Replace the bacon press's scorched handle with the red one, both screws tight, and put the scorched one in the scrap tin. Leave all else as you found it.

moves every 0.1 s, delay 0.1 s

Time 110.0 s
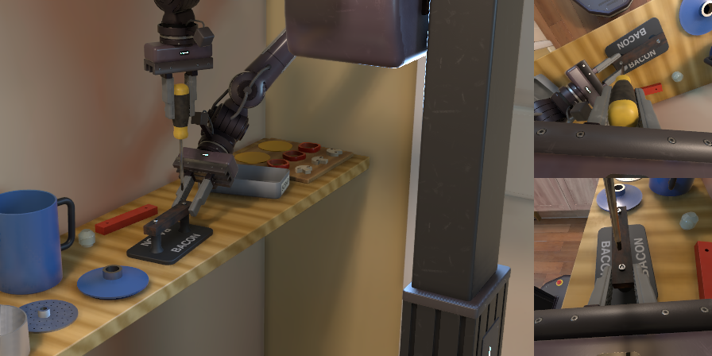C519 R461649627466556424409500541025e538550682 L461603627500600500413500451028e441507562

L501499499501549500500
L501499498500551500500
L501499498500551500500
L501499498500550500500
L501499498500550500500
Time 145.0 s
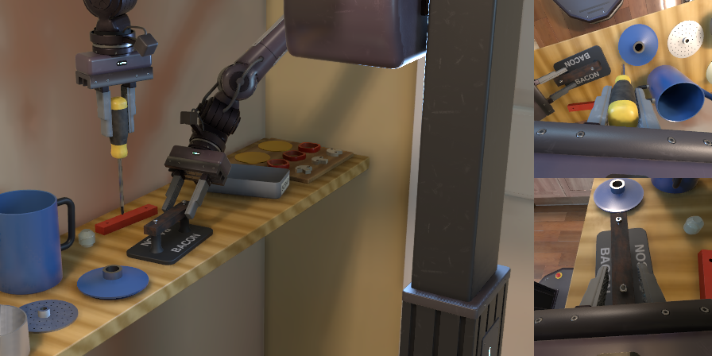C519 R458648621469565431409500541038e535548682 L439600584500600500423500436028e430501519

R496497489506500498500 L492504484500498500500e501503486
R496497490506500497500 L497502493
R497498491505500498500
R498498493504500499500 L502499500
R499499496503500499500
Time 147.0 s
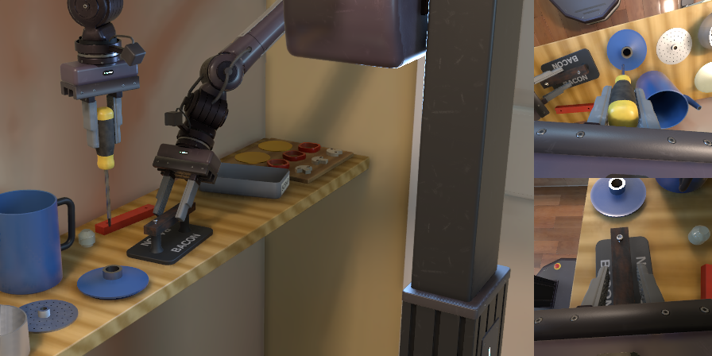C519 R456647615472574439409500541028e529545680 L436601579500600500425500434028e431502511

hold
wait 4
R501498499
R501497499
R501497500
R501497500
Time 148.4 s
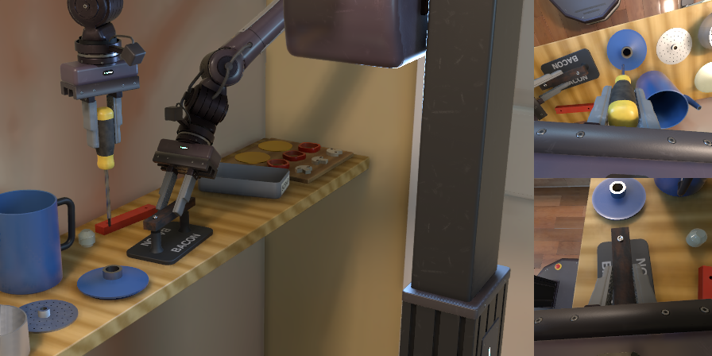C519 R456644615472574439409500541024e530544681 L436601579500600500425500434028e431502511

R501496499500499500500
R501498499
hold
hold
R503497505500503500500
R506495512500506500500
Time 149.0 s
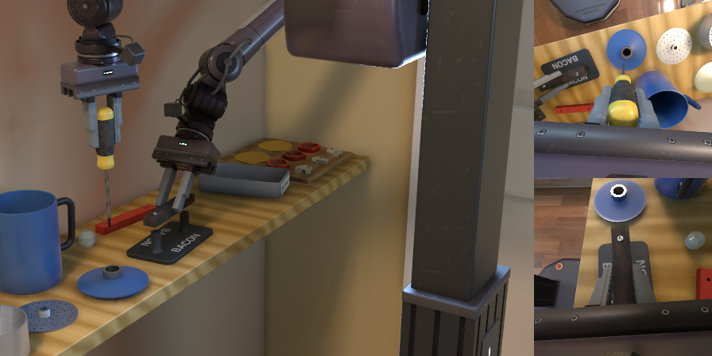C519 R456643615473574438408500540024e530543682 L436601579500600500425500434028e431502511

R510493521500511500500
R513493530500515500500
R516494537500517500500
R517495539500518500500
R516497539500518501500
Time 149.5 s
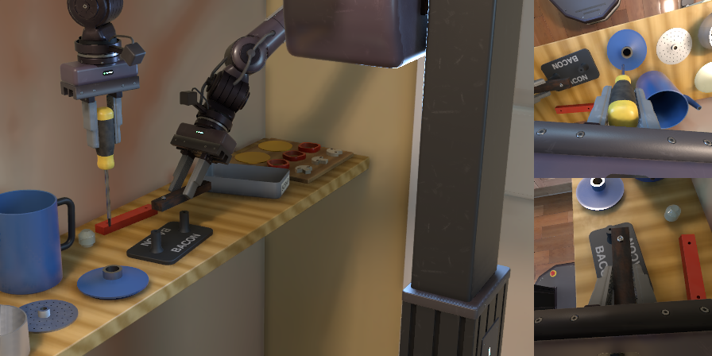C519 R461640628460574446420500560024e544541688 L436601579500600500425500434028e431502511

R516499539500518501500
R516499540500519500500
R517499540500519500500
R517500540500518500500
R517501540500518500500
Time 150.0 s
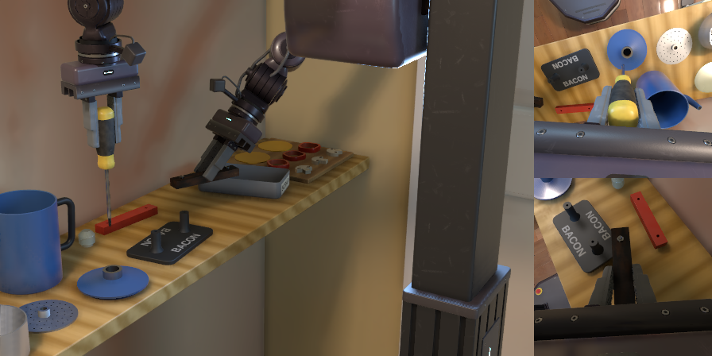C519 R469639651444574464446500584024e564537691 L436601579500600500425500434028e431502511

R517501539500518500500
R517501540500518501500
R518502540500519501500
R518502540500519500500
R517503538500517500500
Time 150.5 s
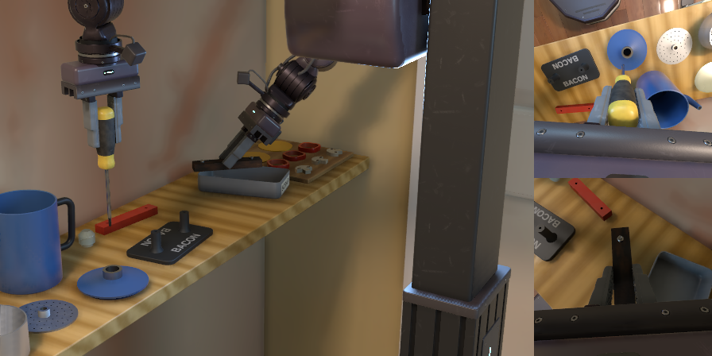C519 R479640674434574485478501598024e577534691 L436601579500600500425500434028e431502511

R515505534500516500500
R511505525501512500500
R507503515501508500500
R504501507
R502500501
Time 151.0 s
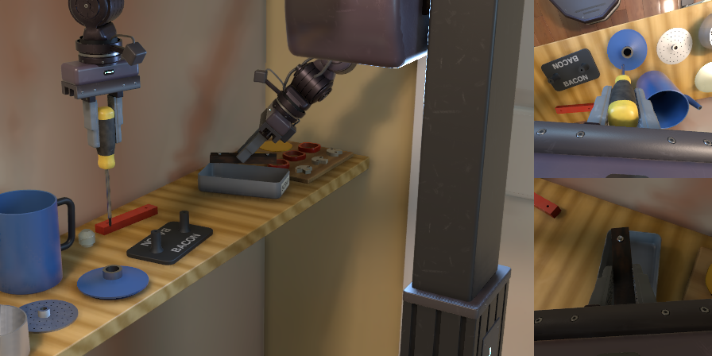C519 R485643690433574502504500600024e581533690 L436601579500600500425500434028e431502511

hold
hold
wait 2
R500498497
hold
R500499499
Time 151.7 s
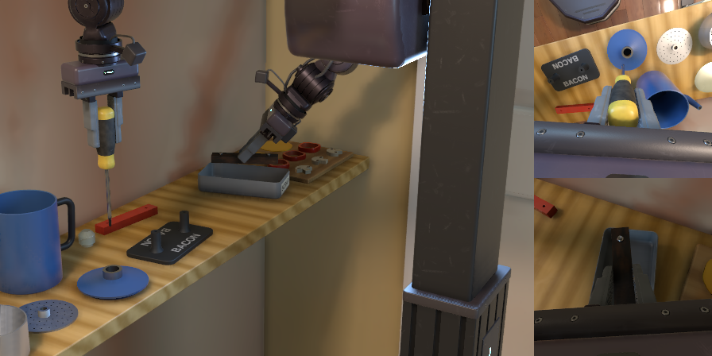C519 R486643690433574503504500600024e582533690 L436601579500600500425500434028e431502511

hold
hold
R501505498
R501512498
R501521498500499500500
R501525499
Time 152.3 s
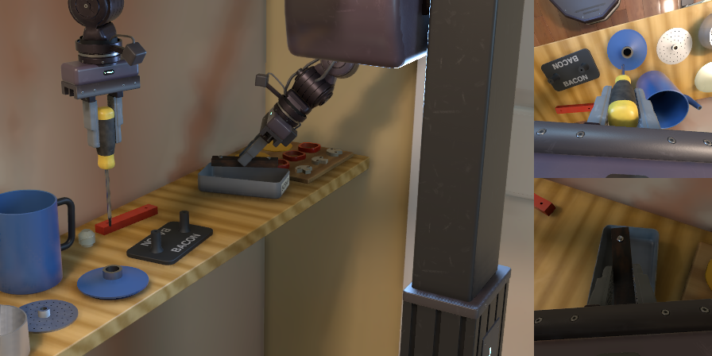C519 R486646690433574503504500600024e580535690 L436601579500600500425500434028e431502511

R501522499e483513500
R501516499e486509500
R500509499e493507499
R501504498
hold
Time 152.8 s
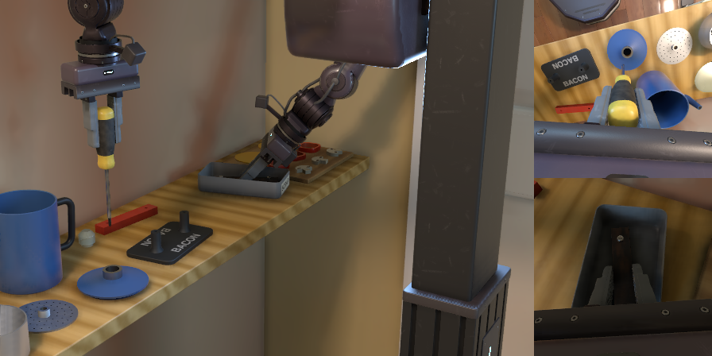C519 R486657691433574502504500600024e574541689 L436601579500600500425500434028e431502511

hold
hold
R501500499500500500512
hold
hold
hold
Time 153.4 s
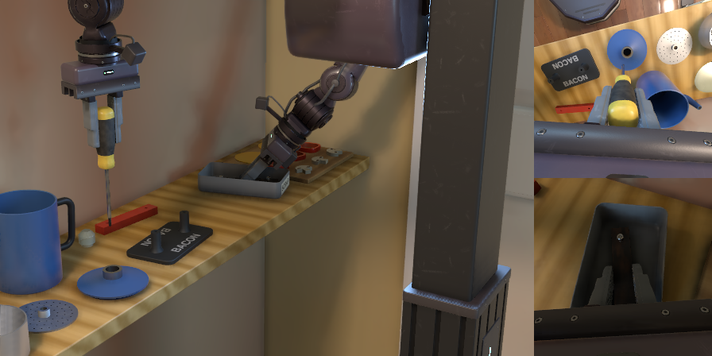C519 R486657691433574502504500600029e574541689 L436601579500600500425500434028e431502511

hold
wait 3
R500493499
R500485498
R498475497500499500500
R496468495500497501500
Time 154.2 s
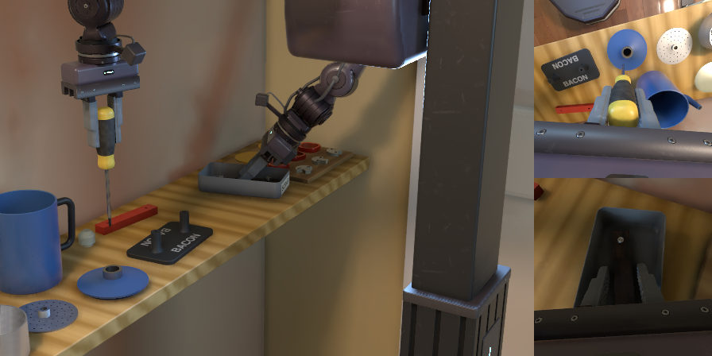C519 R486654690433574502504500600036e575539689 L436601579500600500425500434028e431502511

R488469489500494502500
R479474481499490502510
R471482474498486503500
R467489470498483504500
R465493467498482504500
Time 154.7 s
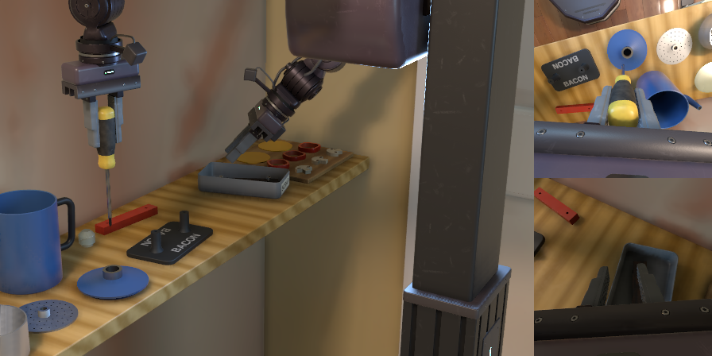C519 R477640683431572491489502599036e577534690 L437601579500600500425500434028e431502511

R465494467498482504500
R465496468499483504500
R466497468499483504500e460509499
R466499467498483504500e458509496
R466501468498483504500
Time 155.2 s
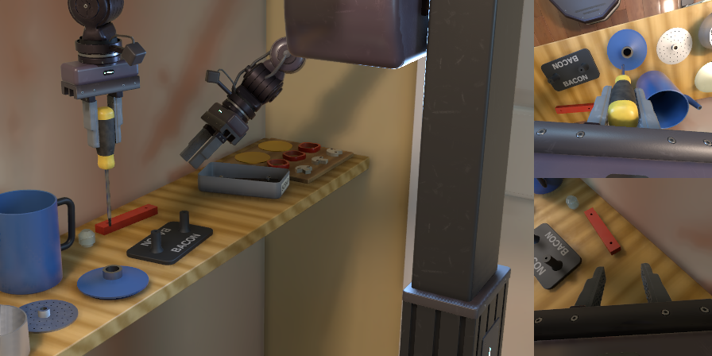C519 R458638665433566465456503590046e561539691 L436601579500600500425500434028e431502511

R467503468498482504500
R468506469499483504500
R471510472499484503500
R476513476499485503500
R484512483499489503500
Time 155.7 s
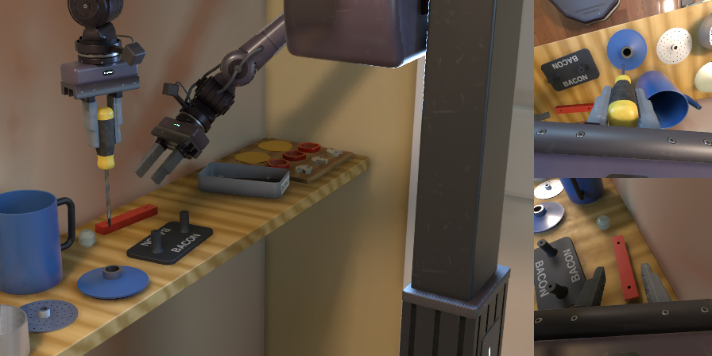C519 R440641649444560442429502571046e537547684 L436601579500600500425500434028e431502511

R493510489499493502500
R498505496500497501500
hold
hold
hold
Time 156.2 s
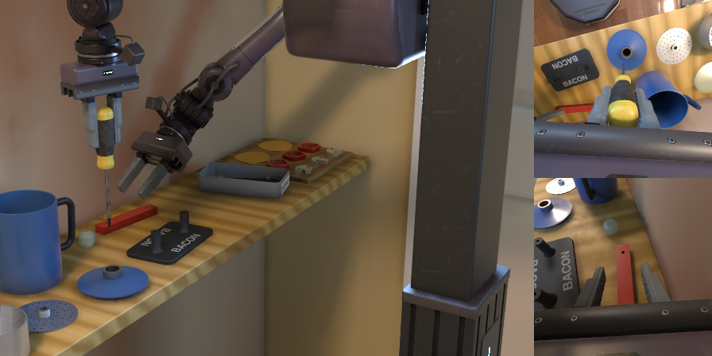C519 R434646644450557435421500561046e528551677 L436601579500600500425500434028e431502511

hold
hold
hold
R502499500
hold
hold
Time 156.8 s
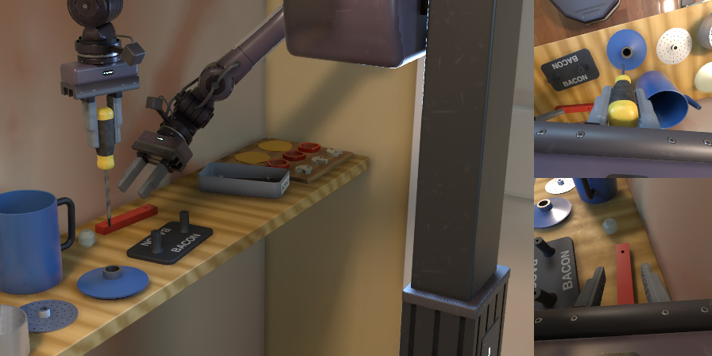C519 R435646644450557435421500562046e528551677 L436601579500600500425500434028e431502511

hold
R499504497
R497509495
R496515492
R496520492
R497519494
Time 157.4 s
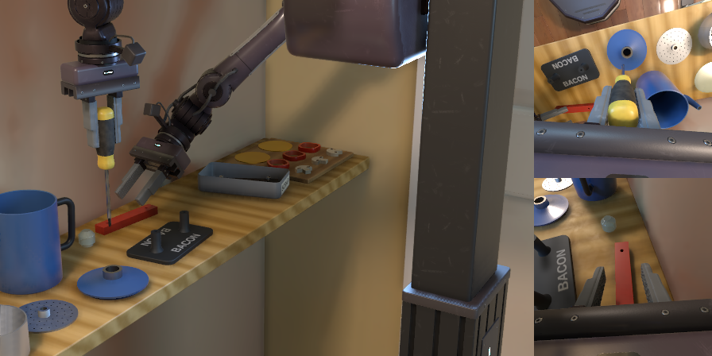C519 R433650642450557435421500562046e525554673 L436601579500600500425500434028e431502511

R499515497
R501510499
R502506500
hold
hold
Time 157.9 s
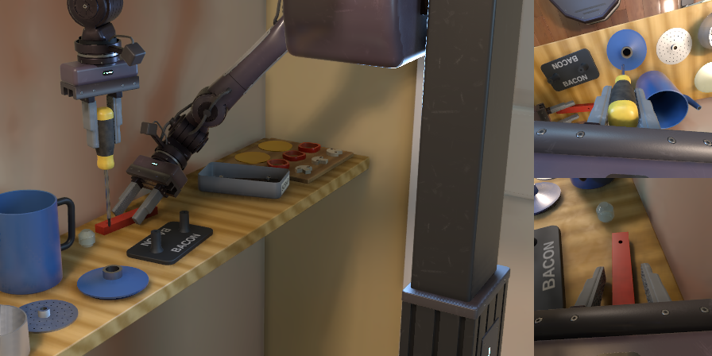C519 R432658641450557435421500561046e521560665 L436601579500600500425500434028e431502511

R501498499500500500460
R501498499500500500460
R501499499500500500460
R502499500500500500460
R502499499500500500471
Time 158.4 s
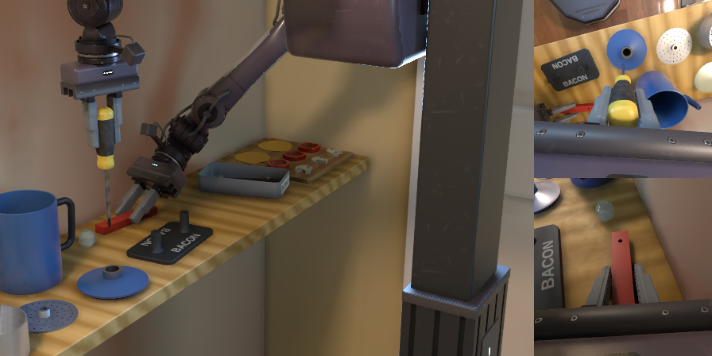C519 R432658641450557435421500561025e521560665 L436601579500600500425500434028e431502511

hold
hold
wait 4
R501494500
R502487499
R506478496500499500500
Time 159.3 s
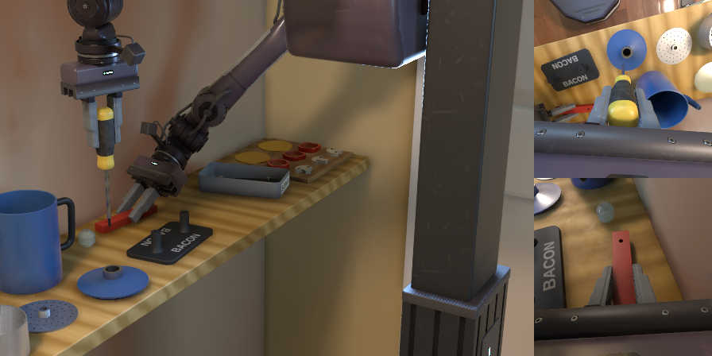C519 R432657641450557435421500562024e521560666 L436601579500600500425500434028e431502511

R511471491500497500500
R520471482500494500500
R530475472500492500500
R537482465499491500500
R539489462499491500500
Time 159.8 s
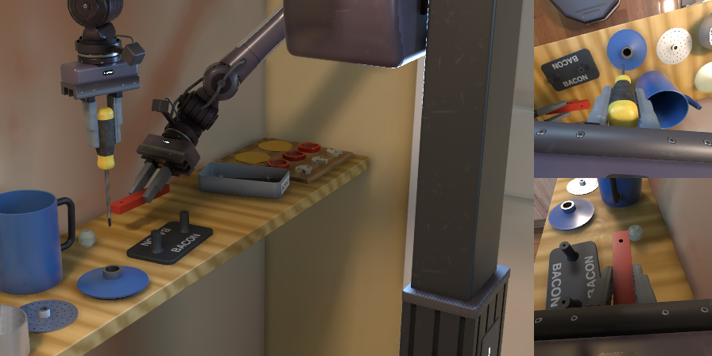C519 R442643631456558431416500554024e529549679 L436601579500600500425500434028e431502511

R539495462499491500500
R537500465500491500500
R527502474500493500500
R517503484500496500500
R509502492499498500500
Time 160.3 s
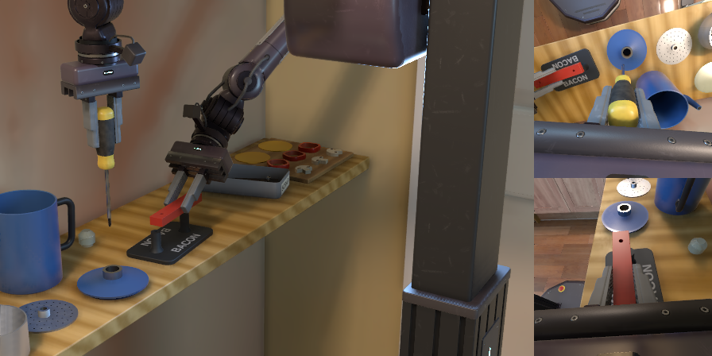C519 R460643614466557425409500541024e535546683 L436601579500600500425500434028e431502511

hold
hold
hold
R496501502
R491503504501501500500
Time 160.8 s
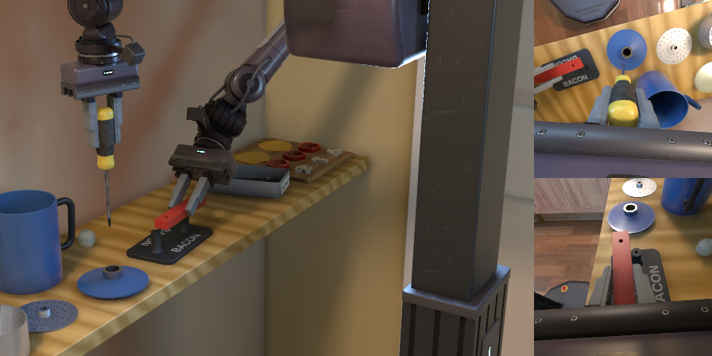C519 R461643613467557425409501540024e535546683 L436601579500600500425500434028e431502511

R489506504501502500500
R489508504
R494506503
R499503501
hold
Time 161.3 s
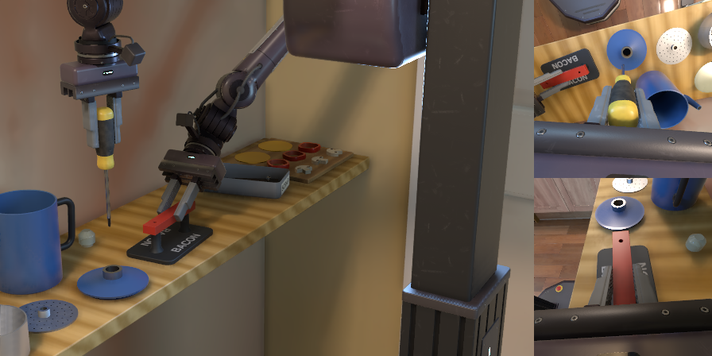C519 R456647615466557426409501542024e532549680 L436601579500600500425500434028e431502511

hold
hold
hold
R500500500500501500512
hold
hold
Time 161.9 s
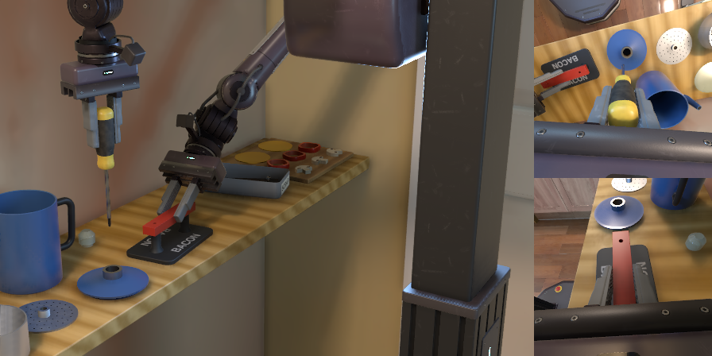C519 R456647615465557426410500543024e532549680 L436601579500600500425500434028e431502511

hold
R502499499
hold
hold
hold
R501496499
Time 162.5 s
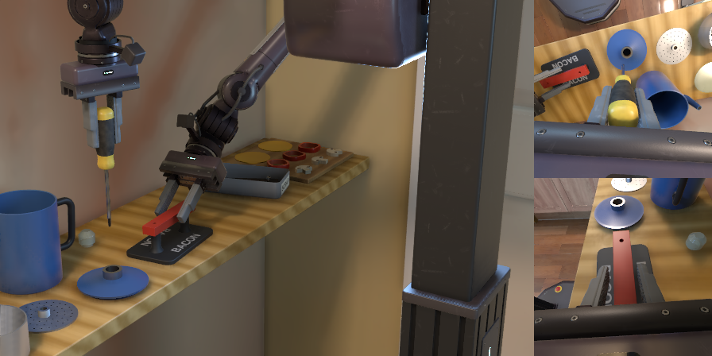C519 R456647615465557426410500543036e532549680 L436601579500600500425500434028e431502511

R501491500
R501485502
R502481506
R505481517501499500500
R509484528502499500500
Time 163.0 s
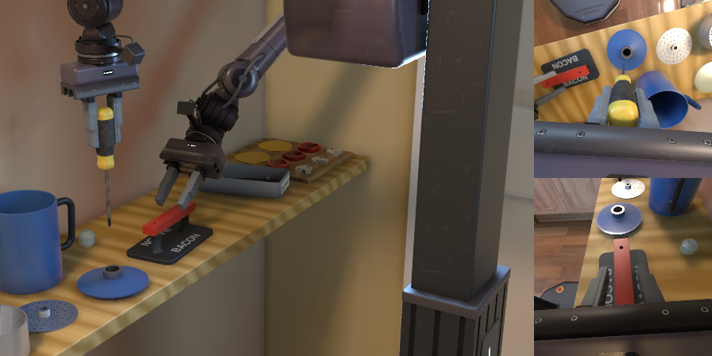C519 R457640618465558426410500543036e534545683 L436601579500600500425500434028e431502511

R511490539502500499500
R513494546502500499500
R513497549502499499500
R514500549502499499500
R513501549503499499500
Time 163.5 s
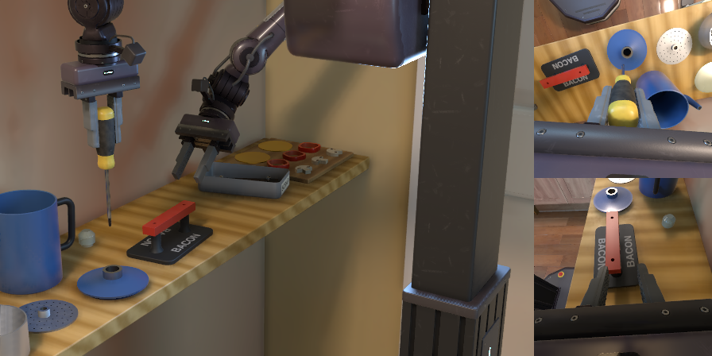C519 R462636641467561428409500542036e541537689 L436601579500600500425500434028e431502511

R513502549503499499500
R513503548502500499500
R514505548502500499500
R513507548503499499500
R512510547503499499500
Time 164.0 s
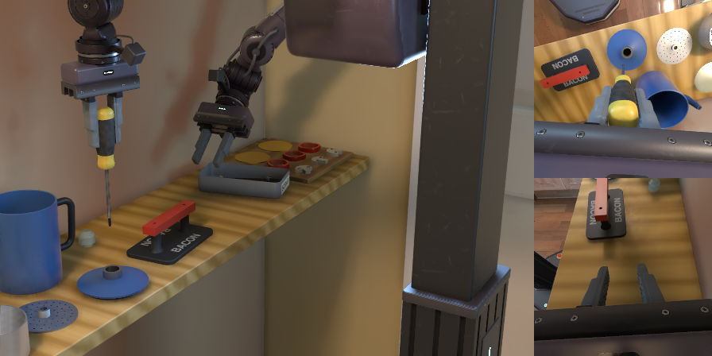C519 R469639669469565431409500541036e543534690 L436601579500600500425500434028e431502511

R511514542503500499500
R510516535502500499494
R508515524502500499500
R504511513
R502505504
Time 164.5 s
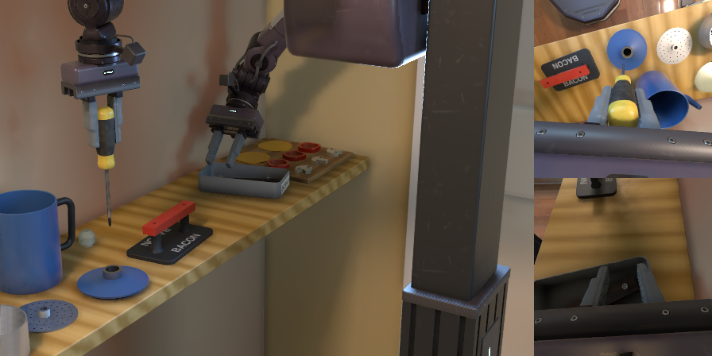C519 R474647689470568433409500541036e537541686 L436601579500600500425500434028e431502511

R501501500
R501499499
hold
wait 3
R501498498
hold
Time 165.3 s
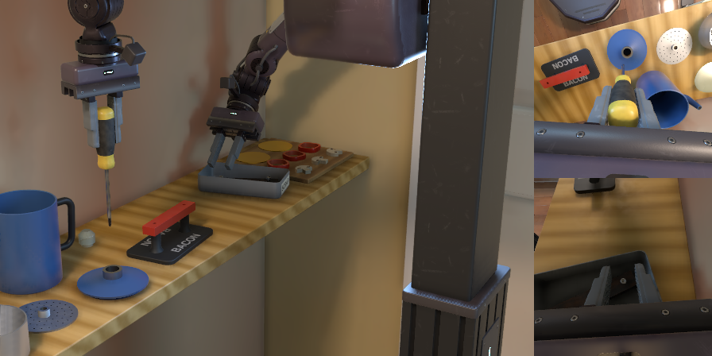C519 R474648690470568433409500541030e536544684 L436601579500600500425500434028e431502511

R501498498
hold
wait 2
R501502498500500500488
R502506498
R501508497
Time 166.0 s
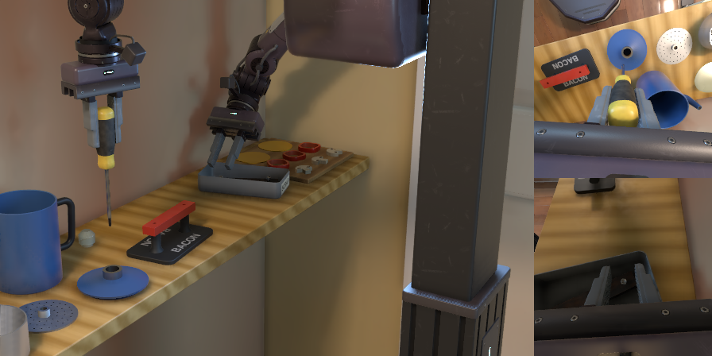C519 R474648689470568433409500541030e536544684 L436601579500600500425500434028e431502511

R501509497
R501508498
R501505498
hold
R502499498
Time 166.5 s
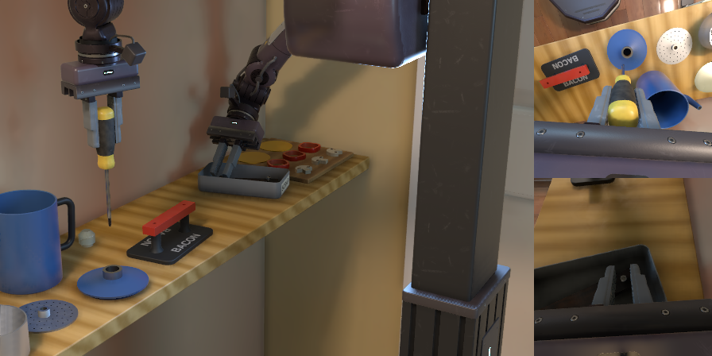C519 R474653689470568433409500541018e534549681 L436601579500600500425500434028e431502511

R502499498500500499482
hold
R501498498
hold
hold
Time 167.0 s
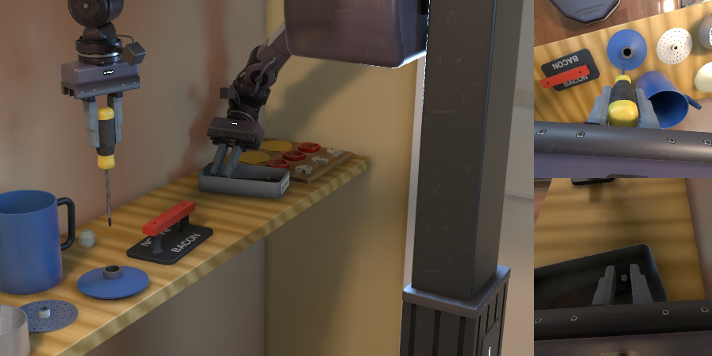C519 R474653689471568433409501541018e534550680 L436601579500600500425500434028e431502511

hold
hold
hold
R501496498
R501492498
R500485497
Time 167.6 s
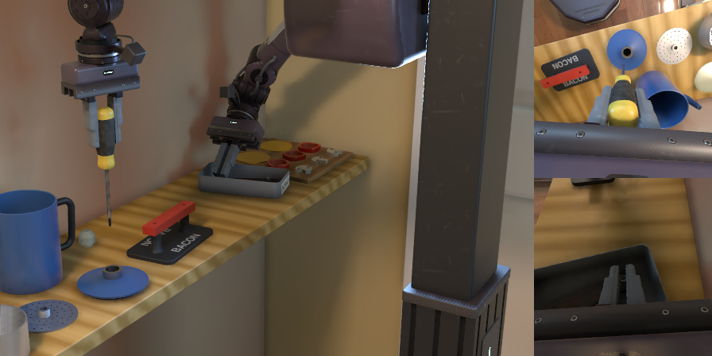C519 R474652689471568433409501541008e534549681 L436601579500600500425500434028e431502511

R499479493
R497476482
R495475471
R492477461
R489482453
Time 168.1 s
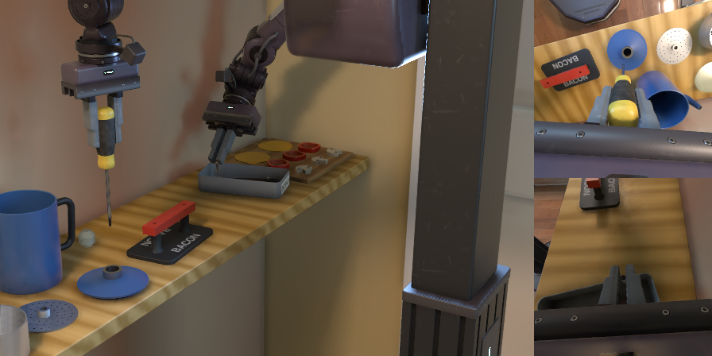C519 R472641680470568433409500541008e540536688 L436601579500600500425500434028e431502511

R488487449
R487490448
R487493448
R488495448
R488496448
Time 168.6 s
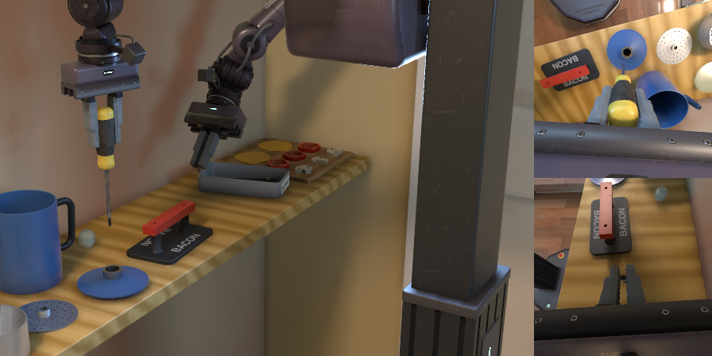C519 R465636652471568433409501541008e542531690 L436601579500600500425500434028e431502511

R488497448
R487498448
R488499449
R489501451
R489502456500500501500
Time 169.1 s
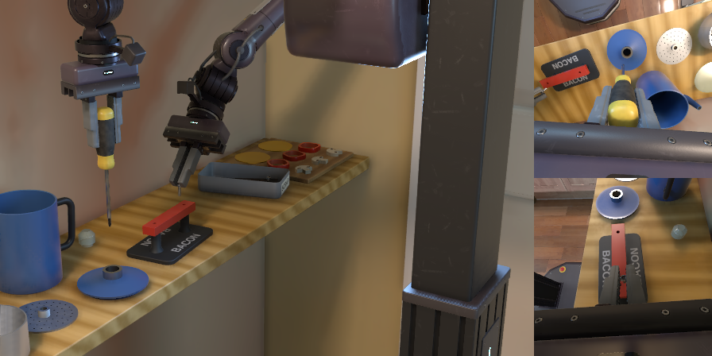C519 R458635624471568433409501540008e535535687 L436601579500600500425500434028e431502511

R492503467
R496502479
R499501490
hold
hold
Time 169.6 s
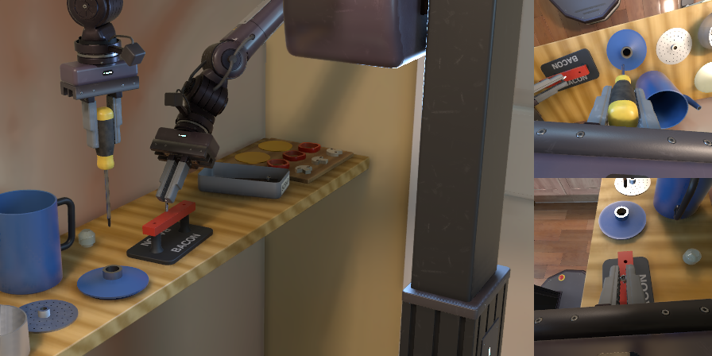C519 R455637611470568433409500541008e529539683 L436601579500600500425500434028e431502511

hold
hold
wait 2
R502500501
hold
hold
